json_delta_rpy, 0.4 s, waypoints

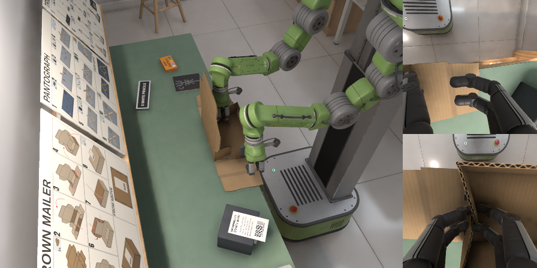R 481 -102 813, 1 0 -100, -1 100 0, 0, tips 18 2 141, 18 16 142, -18 6 140, -18 -9 142. L 455 226 839, -2 22 -98, 11 97 21, 61, tips 18 -21 115, 18 -98 133, -18 -94 135, -18 -17 119. Base. Camera 823 894 1919, -17 -63 -76, -96 27 -1

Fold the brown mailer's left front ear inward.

{"right": {"position": {"x": -3.9, "y": -0.1, "z": -14.5}, "rotation": {"roll": -0.2, "pitch": 0.7, "yaw": 0.0}, "thumb": {"thumb_x": 0.3, "thumb_y": 8.5, "thumb_z": -4.3}, "index": {"index_x": 0.0, "index_y": -6.0, "index_z": -1.1}, "middle": {"middle_x": 0.0, "middle_y": -6.6, "middle_z": -2.2}, "ring": {"ring_x": 0.0, "ring_y": 9.9, "ring_z": -2.8}}, "left": {"position": {"x": -11.7, "y": -51.8, "z": -1.0}, "rotation": {"roll": -0.4, "pitch": -2.1, "yaw": 5.0}, "grip": 0.46, "thumb": {"thumb_x": 0.0, "thumb_y": 0.1, "thumb_z": 0.4}, "index": {"index_x": 0.0, "index_y": -0.1, "index_z": -0.5}, "middle": {"middle_x": 0.0, "middle_y": -14.4, "middle_z": -11.4}, "ring": {"ring_x": 0.0, "ring_y": 0.2, "ring_z": 0.3}}, "base": {"forward": 0.0, "left": 0.1, "turn_left": 0.0}}
